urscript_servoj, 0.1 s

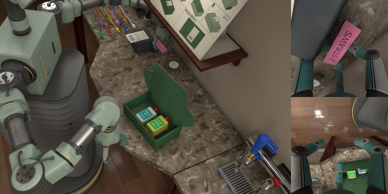R joints 91 62 -79 122 -127 125 106, 402 -304 140, 0 0 -100, -1 100 0, 87, tips 0 -52 147, 45 26 147, -44 26 147. L joints 84 54 -92 68 -123 97 81, 568 462 19, 4 3 -100, -9 100 3, 54, tips 0 34 147, 31 -18 147, -30 -16 147. Torso joints 313. Base. Camera 529 -802 1075, -1 63 -77, 99 10 7
servoj([1.5854, 1.0830, -1.3723, 2.1267, -2.2192, 2.1784, 1.8521]) # right
rq_move(98) # right
set_thumb([0.000, -0.052, 0.147]) # right
set_index([0.045, 0.026, 0.147]) # right
set_middle([-0.044, 0.026, 0.147]) # right
servoj([1.4723, 0.9368, -1.6058, 1.1869, -2.1401, 1.6854, 1.4086]) # left
rq_move(159) # left
set_thumb([0.000, 0.034, 0.147]) # left
set_index([0.031, -0.018, 0.147]) # left
set_middle([-0.030, -0.016, 0.147]) # left
set_torso([0.313])
set_base([0.000, 0.000, 0.0000])

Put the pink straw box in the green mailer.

set_middle([-0.045, 0.026, 0.147]) # right
rq_move(192) # left
set_thumb([0.000, 0.028, 0.145]) # left
set_index([0.022, -0.013, 0.144]) # left
set_middle([-0.023, -0.013, 0.145]) # left
set_base([0.000, 0.000, -0.0001])
